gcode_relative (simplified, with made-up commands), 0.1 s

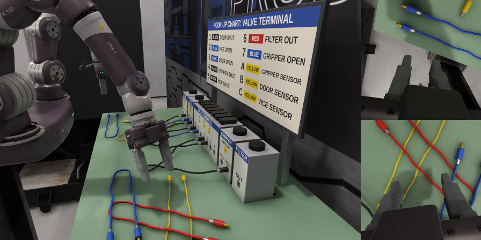R 411 -335 120, 18 -35 -92, -91 -42 -2, 60. L 245 426 163, 0 1 -100, 18 -98 -1, 30. Base. Camera 345 -841 448, 23 91 -35, 97 -25 -1

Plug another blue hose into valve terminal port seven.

T1 G91 G1 X-19.3 Y-7.2 Z-8.2 A-0.1 B0.0 C-6.2 S60.4
